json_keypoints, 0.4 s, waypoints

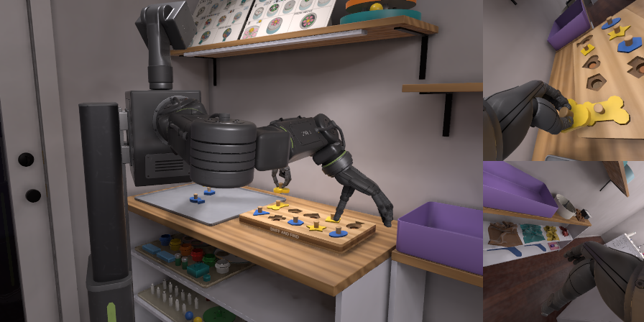R 402 -399 218, 0 1 -100, 85 -52 0, 81, tips 13 -10 103, 18 89 104, 3 90 105, -11 90 102, -24 88 86. L 557 320 112, -1 1 -100, -82 57 1, 9, tips 13 -28 104, 20 -49 105, 6 -50 105, -8 -35 47, -18 -35 43. Base. Camera -88 -1034 480, 33 93 -18, 94 -33 -1
{"right": {"points": [401.6, -399.5, 338.1, 358.7, -372.6, 218.3, 444.5, -425.1, 218.0], "thumb": [12.6, -10.4, 103.3], "index": [17.7, 89.0, 104.3], "middle": [3.3, 89.6, 105.3], "ring": [-10.5, 89.9, 102.2], "little": [-23.7, 87.8, 85.8]}, "left": {"points": [558.2, 318.8, 232.0, 545.4, 328.1, 112.2, 569.2, 311.6, 111.9], "thumb": [12.7, -27.9, 103.6], "index": [20.4, -49.4, 104.9], "middle": [5.8, -49.7, 104.8], "ring": [-8.1, -34.9, 47.5], "little": [-18.3, -34.9, 42.6]}, "base": [0.0, 0.0, 0.000]}

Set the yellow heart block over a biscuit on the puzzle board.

{"right": {"points": [401.6, -400.0, 337.8, 358.9, -373.0, 217.9, 444.7, -425.5, 217.7]}, "left": {"points": [590.7, 181.1, 230.9, 588.4, 191.2, 110.9, 593.4, 171.8, 110.9], "thumb": [13.5, -37.6, 100.5], "index": [19.2, -43.8, 102.9], "middle": [5.4, -45.1, 102.3], "ring": [-8.1, -35.4, 46.9], "little": [-18.1, -35.0, 42.6]}, "base": [0.1, -0.1, 0.000]}
